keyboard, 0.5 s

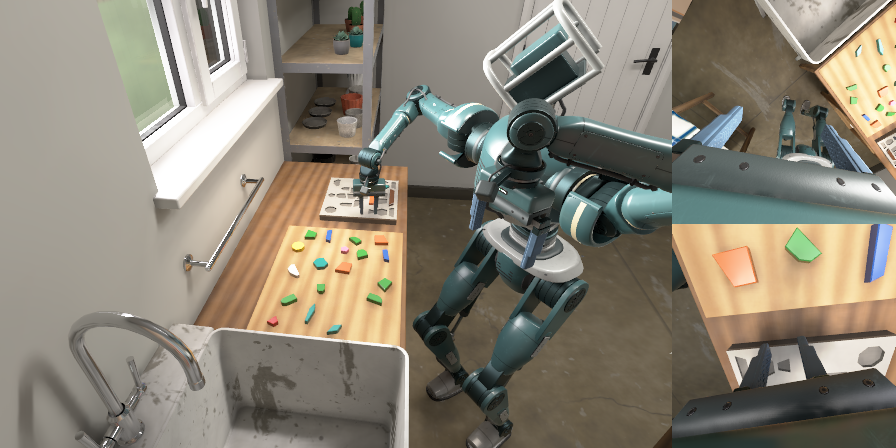R 96 816 1224, 0 100 1, -100 0 2, 38. L 271 436 551, 0 100 0, -44 0 90, 110. Base. Camera 887, -2 58 81, 100 3 0

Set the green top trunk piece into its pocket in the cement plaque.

R> a19 s120 q5
